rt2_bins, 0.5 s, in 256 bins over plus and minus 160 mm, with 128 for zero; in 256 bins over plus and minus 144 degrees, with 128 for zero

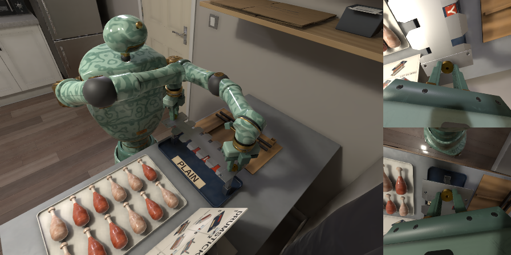R 307 116 186, 1 0 -100, -54 84 -1, 26. L 666 158 186, 0 0 -100, 40 92 0, 26. Base. Camera 901 -226 754, -58 44 -68, 56 83 6

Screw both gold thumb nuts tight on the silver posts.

0 128 128 128 128 128 78 255 127 128 127 128 128 77 255 128 128 128
